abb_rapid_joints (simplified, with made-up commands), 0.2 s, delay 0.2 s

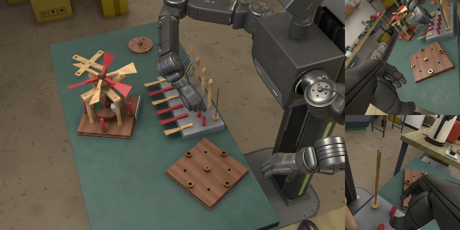R joints 94 41 -100 113 126 -63 -31, 350 -55 127, -37 -12 -92, -16 99 -7, 22, tips 12 16 104, 13 63 105, 5 37 62, -8 34 56, -18 33 50. L joints 64 123 -50 129 134 -64 -38, 296 372 263, 0 0 -100, -71 70 0, 36, tips 12 -15 104, 18 -63 105, 3 -64 105, -10 -64 102, -23 -66 92. Torso joints 665. Base. Camera 764 866 1233, -21 -62 -75, -94 33 -1
T_ROB_R: MoveAbsJ [93.5,41.4,-100.3,112.7,125.7,-62.9,-31.2], v10, fine, tool0;
T_ROB_R: g_MoveTo 21.7;
T_ROB_R: Set_thumb [12.4,15.5,104.2];
T_ROB_R: Set_index [13.1,62.9,105.3];
T_ROB_R: Set_middle [5.0,36.7,62.3];
T_ROB_R: Set_ring [-8.3,33.8,55.9];
T_ROB_R: Set_little [-18.1,32.8,49.8];
T_ROB_L: MoveAbsJ [64.0,123.2,-50.4,128.8,133.6,-63.6,-37.9], v10, fine, tool0;
T_ROB_L: g_MoveTo 35.8;
T_ROB_L: Set_thumb [12.1,-15.2,104.4];
T_ROB_L: Set_index [17.6,-63.2,105.2];
T_ROB_L: Set_middle [3.5,-63.9,104.8];
T_ROB_L: Set_ring [-10.4,-64.2,102.2];
T_ROB_L: Set_little [-23.3,-65.8,91.5];
Set_torso [664.9];
Set_base [0.0,0.0,0.0];

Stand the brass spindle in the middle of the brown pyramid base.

T_ROB_R: MoveAbsJ [87.7,32.9,-102.0,108.6,128.0,-69.6,-45.1], v200, fine, tool0;
T_ROB_R: g_MoveTo 21.9;
T_ROB_R: Set_thumb [12.6,14.9,104.4];
T_ROB_R: Set_index [12.9,63.6,105.4];
T_ROB_R: Set_middle [4.9,36.8,61.7];
T_ROB_R: Set_ring [-8.3,33.9,56.2];
T_ROB_R: Set_little [-17.6,33.6,50.1];
T_ROB_L: MoveAbsJ [64.0,123.2,-50.1,128.6,133.7,-63.9,-37.8], v10, fine, tool0;
T_ROB_L: g_MoveTo 35.9;
T_ROB_L: Set_thumb [12.0,-14.9,104.4];
T_ROB_L: Set_index [17.6,-62.9,105.3];
T_ROB_L: Set_middle [3.5,-63.8,104.8];
T_ROB_L: Set_ring [-10.5,-64.8,102.2];
Set_torso [663.4];
Set_base [-0.1,-0.2,0.0];
